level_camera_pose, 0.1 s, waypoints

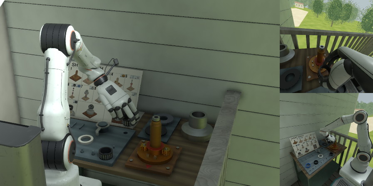R -43 777 1437, 31 93 21, 56 1 -83, 54, tips 21 27 177, 34 101 178, 9 103 178, -14 59 80, -31 59 73. Base. Camera 952, 0 42 91, 100 -1 0
R489694609531593521556501417054t500500500i500500500m500500500r500500500l500500500 B500500500

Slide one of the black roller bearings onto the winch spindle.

R509676599535593515540500409040t502520497i499490498m500490497r500501499l500501499
